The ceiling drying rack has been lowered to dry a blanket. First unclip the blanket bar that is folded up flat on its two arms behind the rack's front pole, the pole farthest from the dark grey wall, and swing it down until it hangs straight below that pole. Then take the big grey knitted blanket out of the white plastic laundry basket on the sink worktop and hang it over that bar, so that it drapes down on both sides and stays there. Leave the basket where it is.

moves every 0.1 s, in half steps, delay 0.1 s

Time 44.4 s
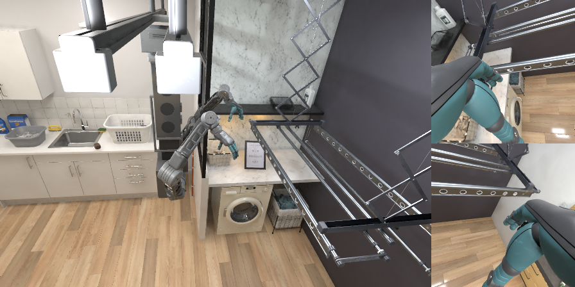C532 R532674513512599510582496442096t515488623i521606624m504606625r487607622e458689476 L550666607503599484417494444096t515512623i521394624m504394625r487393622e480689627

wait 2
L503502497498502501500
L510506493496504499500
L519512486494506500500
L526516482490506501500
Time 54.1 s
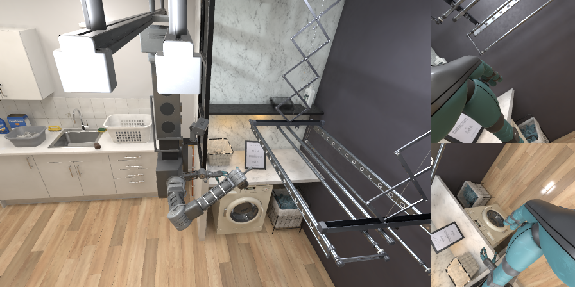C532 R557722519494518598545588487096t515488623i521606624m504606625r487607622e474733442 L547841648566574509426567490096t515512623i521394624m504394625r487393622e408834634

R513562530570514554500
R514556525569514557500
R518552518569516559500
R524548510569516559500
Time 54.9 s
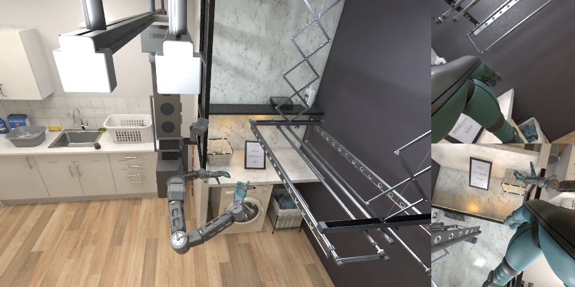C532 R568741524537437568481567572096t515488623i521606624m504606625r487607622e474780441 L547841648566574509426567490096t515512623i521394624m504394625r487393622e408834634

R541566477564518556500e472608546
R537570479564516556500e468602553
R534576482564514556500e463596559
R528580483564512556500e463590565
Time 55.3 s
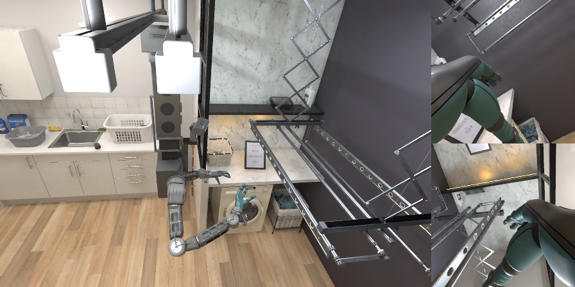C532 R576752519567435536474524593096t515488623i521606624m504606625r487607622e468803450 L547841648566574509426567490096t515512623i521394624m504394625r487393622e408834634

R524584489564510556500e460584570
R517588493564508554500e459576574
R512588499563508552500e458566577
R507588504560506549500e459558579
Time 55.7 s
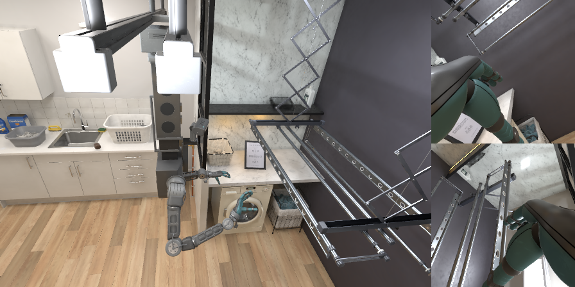C532 R584772515593463501485465592096t515488623i521606624m504606625r487607622e460820464 L547841648566574509426567490096t515512623i521394624m504394625r487393622e408834634

R503586510558504548500e461552578
R498582515557504546500e461544580
R495580518554504542500
R492578521552504541500
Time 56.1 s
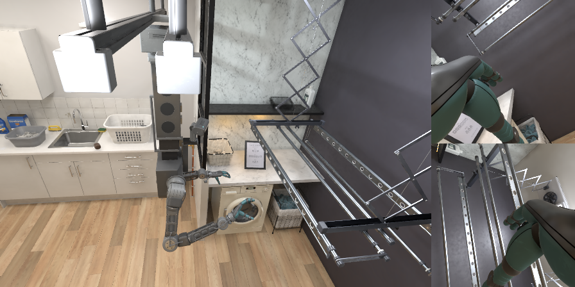C532 R585791516599499489507428569096t515488623i521606624m504606625r487607622e452831480 L547841648566574509426567490096t515512623i521394624m504394625r487393622e408834634

R490574522547506538500
R490570522544506537500
R488568522541506534500
R487562520536504531500
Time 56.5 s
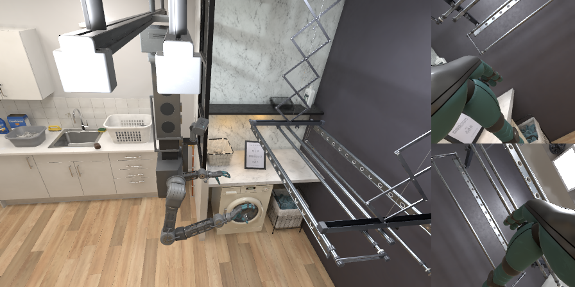C532 R583806519596527490528415544096t515488623i521606624m504606625r487607622e445836496 L547841648566574509426567490096t515512623i521394624m504394625r487393622e408833634

R487558520531504528500
R487554519526506526500e481504547
R487550519524506524500e483502542
R488542516521504521500e486500537
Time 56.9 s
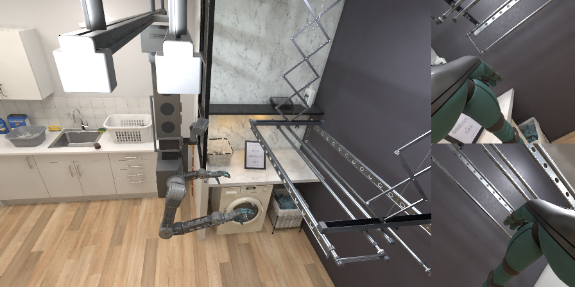C532 R580819524587548497548415521096t515488623i521606624m504606625r487607622e440838508 L547841648566574509426567490096t515512623i521394624m504394625r487393622e408833634

R489534514518504518500e489500534
R491530511515504514500e490500528
R493524510512502511500e492500523
R494516508509502508500e494498516
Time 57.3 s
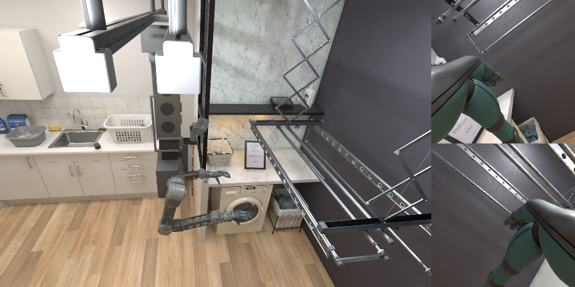C532 R577829527579561502561421507096t515488623i521606624m504606625r487607622e437838515 L547841648566574509426567490096t515512623i521394624m504394625r487393622e408834634

R497508505504500505500e498498509
Re499500502
R500500500500500500500
hold
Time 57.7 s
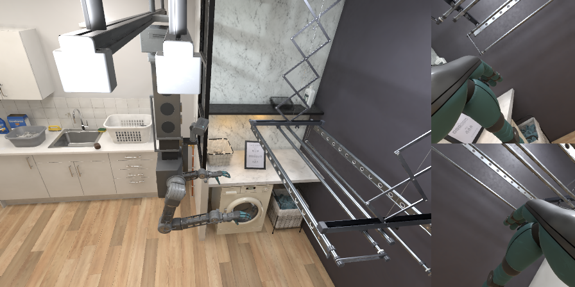C532 R576831529576564504564423504096t515488623i521606624m504606625r487607622e436838517 L547841648566574509426567490096t515512623i521394624m504394625r487393622e408833634

hold
hold
R500494500e501494496 L499494498e500494500
R500482500e501482496 L500482500e500482500
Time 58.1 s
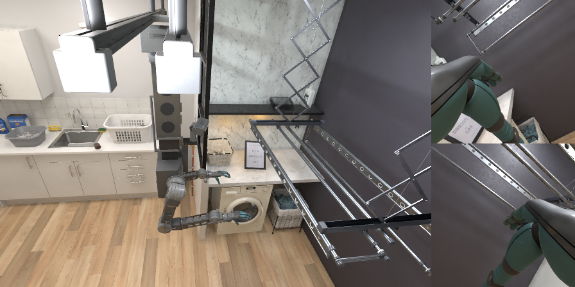C532 R576831529577564504564423503096t515488623i521606624m504606625r487607622e436838517 L547841648566574509426567490096t515512623i521394624m504394625r487393622e408834634

R500466500e501466498 L500466500e500466500
R500454500e502458499 L502454499e501458502
R500446500e502456501 L500444500e502456501
R500446500e502458501 L500446500e502458499
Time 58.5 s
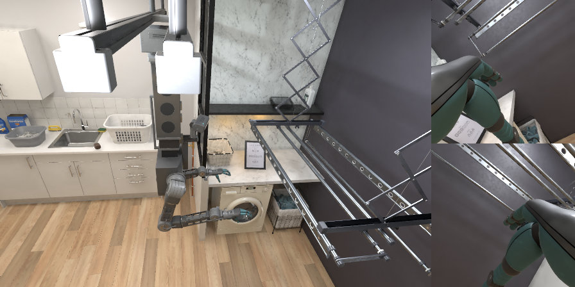C532 R576824529577564504564423503096t515488623i521606624m504606625r487607622e436832517 L547833648566574509426567490096t515512623i521394624m504394625r487393622e408828634

R500452500e502458499 L500452500e500458500
R500460500e500458500 L500460500e500456500
R500460500e500456500 L500460500e498456501
R500460500e500456500 L500460500e500456500
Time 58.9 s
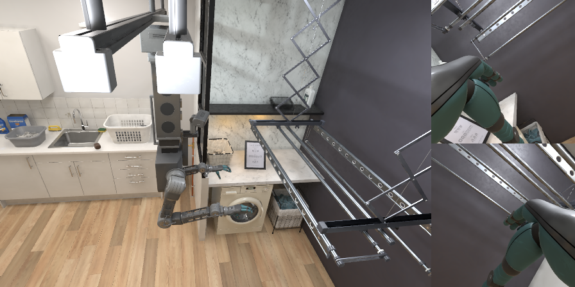C532 R576815529577564504564423503096t515488623i521606624m504606625r487607622e437823517 L547824648566574509426567490096t515512623i521394624m504394625r487393622e409819634

R500456500e500456500 L500456500e500456500
R500456500e500456500 L500456500e500456500
R500456500e500456500 L500456500e500456500
R500458500e500456500 L500458500e500456500
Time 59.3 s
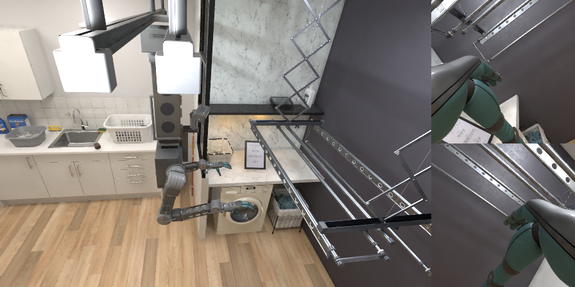C532 R576805529577564504564423503096t515488623i521606624m504606625r487607622e437814517 L547815648566574509426567490096t515512623i521394624m504394625r487393622e409810634

R500456500e500456500 L500458500e500456500
R500462500e500456500 L500462500e498456501
R500472500e498458501 L500472500e498458499
R500488500 Le498474499
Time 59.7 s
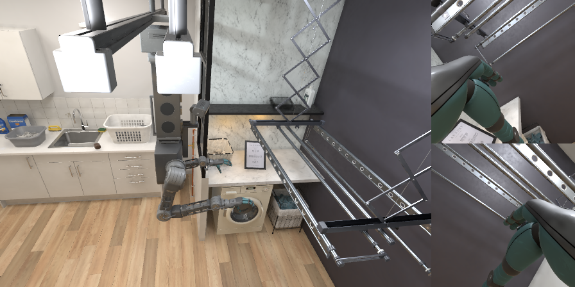C532 R576796529577564504564423503096t515488623i521606624m504606625r487607622e437805517 L547806648566574509426567490096t515512623i521394624m504394625r487393622e408801634

hold
L500500500
hold
hold
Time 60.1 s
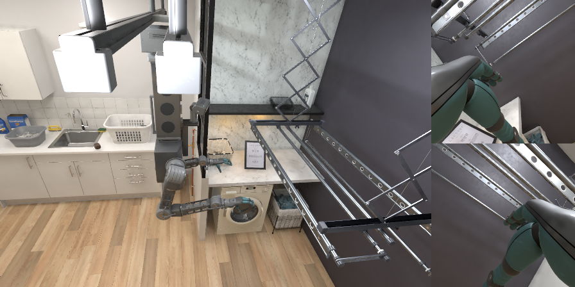C532 R576796529577564504564423503096t515488623i521606624m504606625r487607622e436802517 L547806648566574509426567490096t515512623i521394624m504394625r487393622e408798634

hold
B500497504
B500491513
B500483524
B500475535
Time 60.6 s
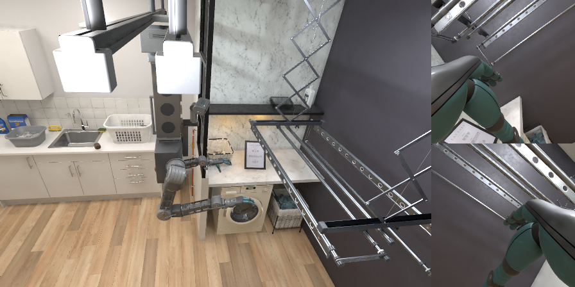C532 R577796529577564505564423504096t515488623i521606624m504606625r487607622e437802516 L547805649566574510426567489096t515512623i521394624m504394625r487393622e408798632

B499468545
B498461554
B496455562
B493449569
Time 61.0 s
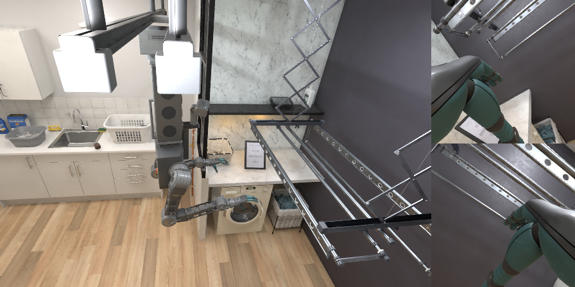C532 R585796535575564516563423513096t515488623i521606624m504606625r487607622e446802504 L537805649564574519429567479096t515512623i521394624m504394625r487393622e403798616

B490444575
B486441579
B482439582
B478438585
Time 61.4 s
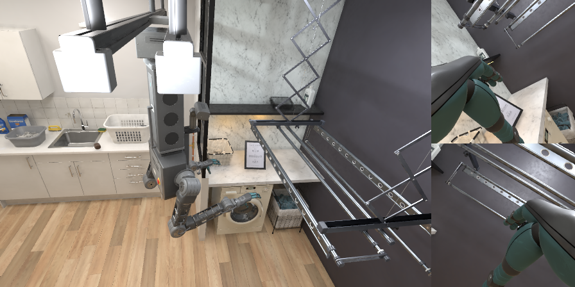C532 R590796542571564529559423525096t515488623i521606624m504606625r487607622e462802484 L523805645559574531434567466096t515512623i521394624m504394625r487393622e396798585

B474438586
B471441585
B469445582
B467450579
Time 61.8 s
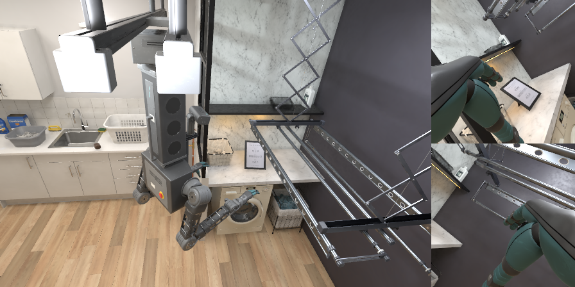C532 R589796551560564547551423540096t515488623i521606624m504606625r487607622e479802463 L496806632549574545446567449096t515512623i521394624m504394625r487393622e391798545

B466456574
B467461568
B470467560
B473474552
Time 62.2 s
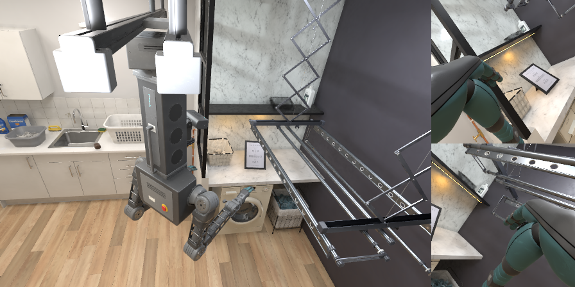C532 R581796557549564559541423549096t515488623i521606624m504606625r487607622e492802448 L473805617539574555457567439096t515512623i521394624m504394625r487393622e389798509

B477480543
B482485533
B488490523
B494495512
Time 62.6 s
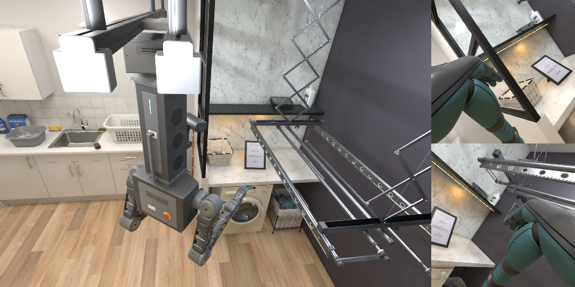C532 R575796559543564563536423553096t515488623i521606624m504606625r487607622e500802440 L461806608533574558464567435096t515512623i521394624m504394625r487393622e389798488

hold
hold
hold
hold
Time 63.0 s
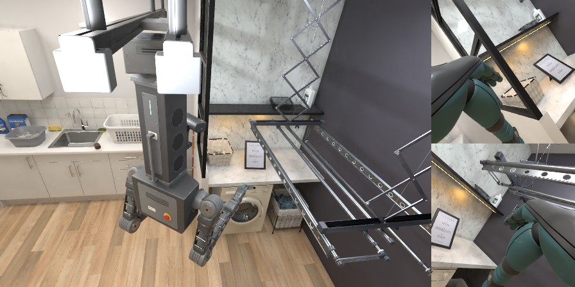C532 R573796560542564565535423554096t515488623i521606624m504606625r487607622e501802439 L459805606531574559465567434096t515512623i521394624m504394625r487393622e389798485

hold
Re510500493
Re527500484
Re537498479
Re543498477
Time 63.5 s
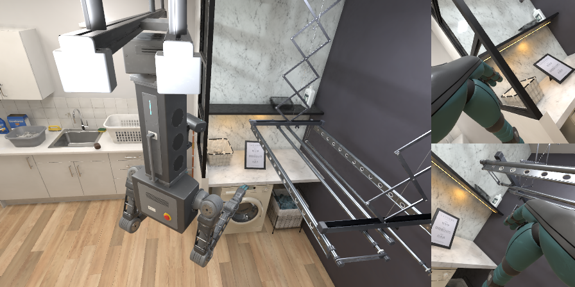C532 R573796560542564564535423554096t515488623i521606624m504606625r487607622e503802438 L459805606531574559465567434096t515512623i521394624m504394625r487393622e389798485

Re547496476
Re549494475
Re551492477
Re555490475
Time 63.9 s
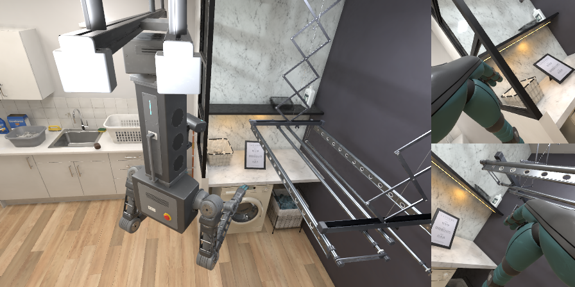C532 R573796560542564565535423554096t515488623i521606624m504606625r487607622e512801433 L459805606531574559465567434096t515512623i521394624m504394625r487393622e389798485

R502500499e560488476
Re564484477
Re569482480
Re573476480
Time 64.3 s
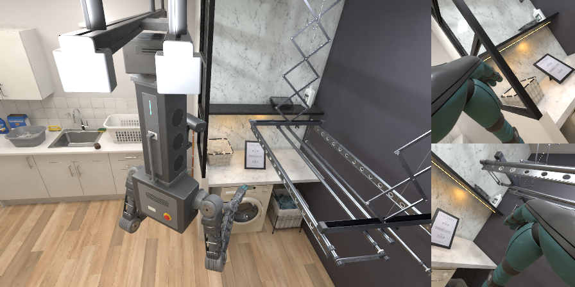C532 R573796560541564565535423554096t515488623i521606624m504606625r487607622e524799429 L459805606531574559465567434096t515512623i521394624m504394625r487393622e389798485

R501500498500502500500t500505501i500495501m500494500r500494500e570474484
R511494495503506495500t500512501i500488501m500488500r500488500e533486492
R520486490506512492500t500512501i500486501m500488500r500488500
R533478486511518486500t500509500i500493500m500494500r500494500
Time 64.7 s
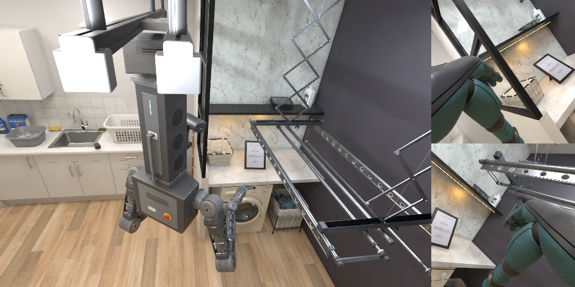C532 R574795560543563564534422553091t515494624i521599626m504600625r488600622e536795426 L459805606531574559465567434096t515512623i521394624m504394625r487393622e389798485

R544470481513524480500t500512501i500495501m500497500r500494500
R548470480514528477500t500503500i500498500m500495500e433524528
R548468480516528477500t500513500i500493500e452518529
R553466480516528477500t500498499i500500499m500497500e467514530
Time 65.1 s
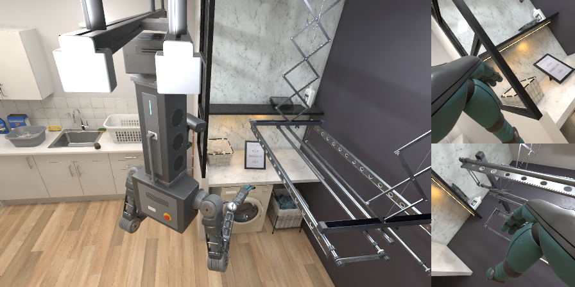C532 R583789556560551561532414541069t515507625i521590626m504592625r488591622e525799429 L459805606531574559465567434096t515512623i521394624m504394625r487393622e389798485

R553466480517528478500e484512532
R553468480515530479500
R551466481514530477500t500497500
R551466481516528477500
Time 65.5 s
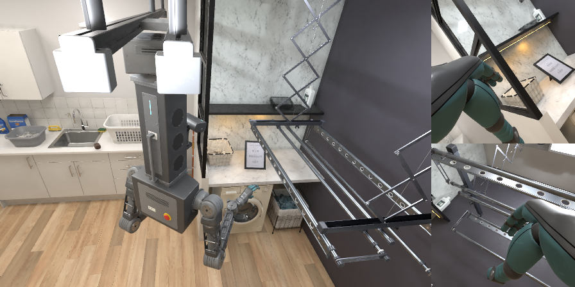C532 R594782552578534552525406525069t515506624i521589625m504589625r488590622e521801435 L459806606531574559465567434096t515512623i521394624m504394625r487393622e389798485

R553468480516528477500
R555466482516528477500
R558464485514528477500
R567462488514526475500
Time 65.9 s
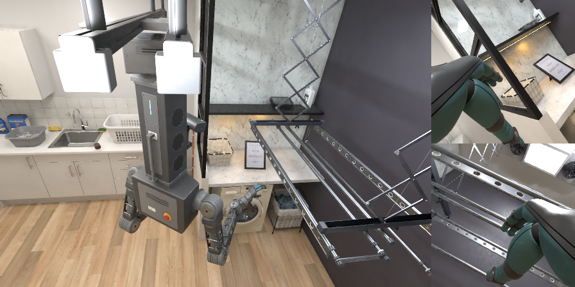C532 R605774547591515538512401510070t515504624i521590625m504589625r488590622e527802441 L459805606531574559465567434096t515512623i521394624m504394625r487393622e389798485

R577458492513524473500
R587454497512520469500
R595450503510516470500
R598448509508512471500
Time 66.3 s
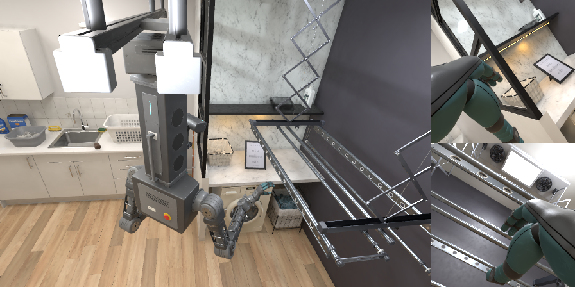C532 R621765545597494523494400500070t515504624i521590625m504589625r488590622e538800451 L459805606531574559465567434096t515512623i521394624m504394625r487393622e389798485

R598444513506510471500
R592438515505506474500
R587430514503504476500
R581424512504504478500e563450550
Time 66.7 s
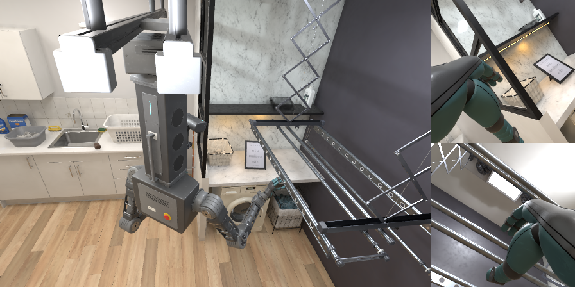C532 R640753547595473515473404496070t515504624i521590625m504589625r488590622e556792462 L459805606531574559465567434096t515512623i521394624m504394625r487393622e389798485

R574418512503502480500e556446550
R568414511501500481500e553442545
R565412508501500483500
R552426506502500487500
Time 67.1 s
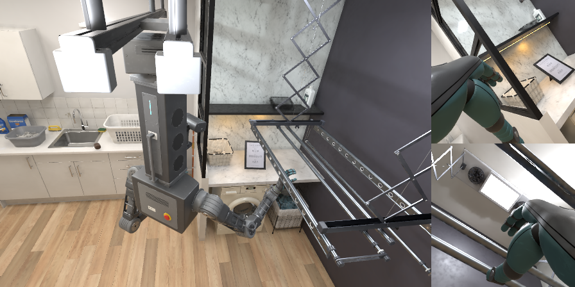C532 R656735549590459512459409494070t515504624i521590625m504589625r488590622e568781472 L459805606531574559465567434096t515512623i521394624m504394625r487393622e389798485

R537446506502500491500
R520472503501500496500
hold
hold
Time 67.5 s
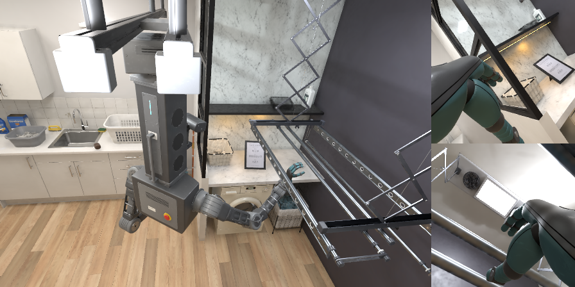C532 R664724550587452512452412493070t515504624i521590625m504589625r488590622e575772478 L459805606531574559465567434096t515512623i521394624m504394625r487393622e389798485

hold
R509494502t500506500i500494500m500495500r500494500
R520486503499500498500r500490500
R533472505t500505500i500494500m500495500r500495500
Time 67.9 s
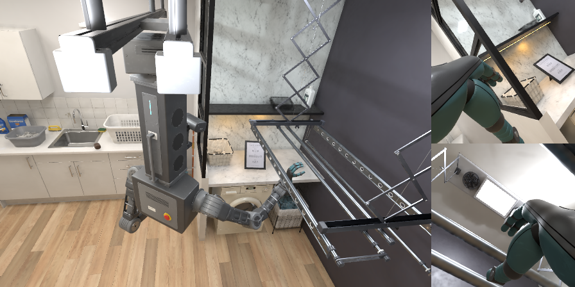C532 R664723550587452512452412493070t515505624i521589625m504589625r488590622e575771478 L459805606531574559465567434096t515512623i521394624m504394625r487393622e389798485

R540466507t500505500i500494500m500495500r500496500
R544464508499500498500t500505500m500495500r500498500
R544466508t500511500i500494500m500497500
R537470506t500502500i500499500m500498500
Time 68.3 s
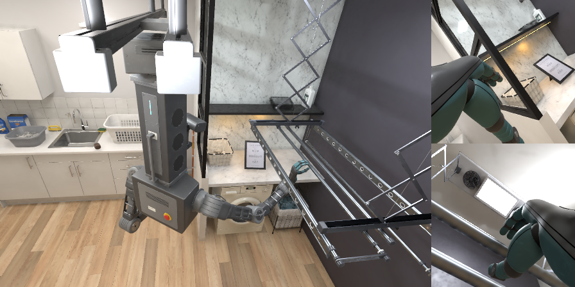C532 R672717551586450512451413493053t515513624i521580625m504581625r488581622e578763484 L459805606531574559465567434096t515512623i521394624m504394625r487393622e389798485

R526478505500498500500t500499500
R513488502
R504496501500500500500
hold
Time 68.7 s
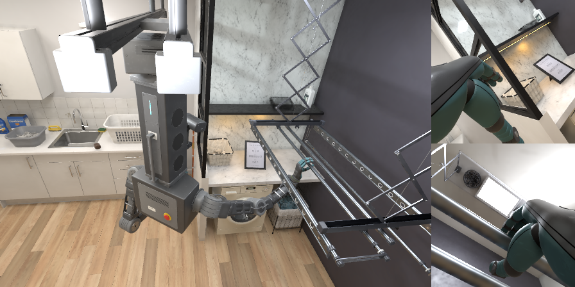C532 R678712552586450512450414493049t515515624i521579625m504579625r488580622e580754490 L459805606531574559465567434096t515512623i521394624m504394625r487393622e389798485

Rt500505500i500495500m500495500r500495500
hold
Ri500495500m500495500r500495500
Rt500504500i500496500m500495500r500495500
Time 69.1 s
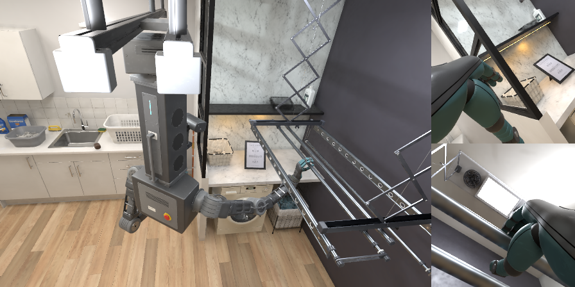C532 R678712552586450512450413493044t515517624i521576625m504577625r488578622e580754490 L459805606531574559465567434096t515512623i521394624m504394625r487393622e389798485

Rt500504500i500496500m500495500r500495500
Rt500504500i500496500m500495500r500495500
Rt500504500i500496500m500495500r500495500
Rt500504500i500496500m500495500r500495500
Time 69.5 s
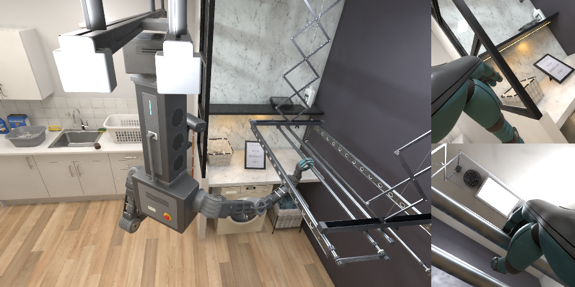C532 R678712552586450512450413493032t515523624i521570625m504569625r488571622e580754490 L459805606531574559465567434096t515512623i521394624m504394625r487393622e389798485

Rt500504500i500496500m500495500r500495500
Rt500504500i500496500m500495500r500495500
Rt500505500i500496500m500495500r500495500
Rt500505500i500496500m500495500r500495500
